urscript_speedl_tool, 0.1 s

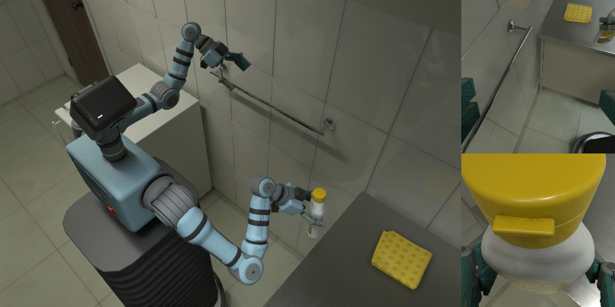R 240 994 618, 80 60 -2, -5 3 -100, 77. L -1 772 1040, 70 64 -31, -40 0 -92, 120. Camera 1182, -3 75 66, 100 5 0

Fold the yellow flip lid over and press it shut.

speedl(in_tool([-0.032, 0.212, 0.053, -0.57, -0.04, 0.45]), a=5) # right
rq_move(111) # right
speedl(in_tool([0.000, 0.000, 0.000, 0.00, 0.00, 0.00]), a=5) # left
rq_move(0) # left
